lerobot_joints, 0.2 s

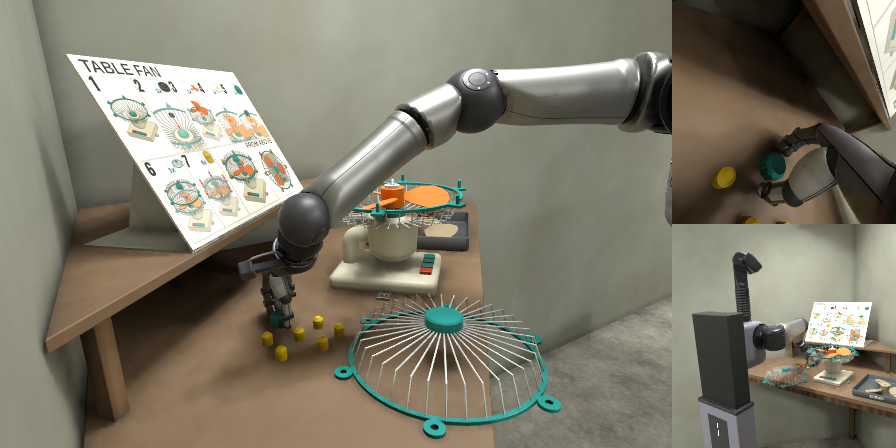R joints 96 -6 42 52 -93 -64 109, 629 -13 778, 0 0 -100, 71 -70 0, 46, tips 13 10 104, 20 68 105, 5 69 105, -8 34 56. Torso joints 715. Base. Camera 349 541 1096, 30 -92 -27, -95 -30 -4
{"j1.pos": 95.7, "j2.pos": -5.5, "j3.pos": 41.7, "j4.pos": 51.9, "j5.pos": -92.6, "j6.pos": -63.9, "j7.pos": 109.1, "grip.pos": 57, "thumb_x.pos": 12.6, "thumb_y.pos": 10.1, "thumb_z.pos": 104.4, "index_x.pos": 20.1, "index_y.pos": 68.3, "index_z.pos": 105.4, "middle_x.pos": 5.3, "middle_y.pos": 69.0, "middle_z.pos": 105.0, "ring_x.pos": -8.3, "ring_y.pos": 34.2, "ring_z.pos": 56.0, "t1.pos": 715.4, "forward.pos": 0.0, "left.pos": 0.0, "turn_left.pos": 0.0}

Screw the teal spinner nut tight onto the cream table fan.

{"j1.pos": 95.1, "j2.pos": -5.8, "j3.pos": 41.5, "j4.pos": 51.3, "j5.pos": -92.7, "j6.pos": -63.7, "j7.pos": 109.2, "grip.pos": 57, "thumb_x.pos": 12.7, "thumb_y.pos": 9.9, "thumb_z.pos": 104.6, "index_x.pos": 20.1, "index_y.pos": 68.5, "index_z.pos": 105.1, "middle_x.pos": 5.3, "middle_y.pos": 69.2, "middle_z.pos": 104.8, "ring_x.pos": -8.3, "ring_y.pos": 34.2, "ring_z.pos": 56.0, "t1.pos": 715.4, "forward.pos": -0.1, "left.pos": 0.1, "turn_left.pos": 0.0}
